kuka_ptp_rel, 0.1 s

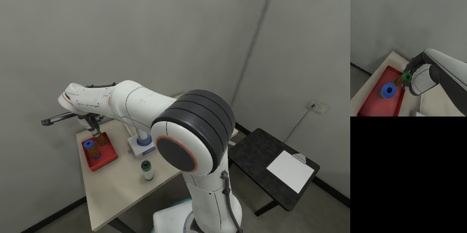R joints -41 11 97 -32 45 23, 564 396 108, -1 0 -100, 95 32 -1, 30, tips 23 40 176, 34 91 178, 9 91 177, -14 61 80, -31 60 73. Torso joints 315. Camera 21 134 609, 72 -21 -67, -28 -96 0

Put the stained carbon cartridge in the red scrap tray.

PTP_REL {A1 0.03, A2 0.02, A3 -0.11, A4 0.04, A5 0.09, A6 -0.12}
GRIP(15.1)
SET_thumb({thumb_x -2.8, thumb_y -19.1, thumb_z 6.5})
SET_index({index_x 1.9, index_y 10.1, index_z 3.5})
SET_middle({middle_x 0.4, middle_y 8.1, middle_z 3.5})
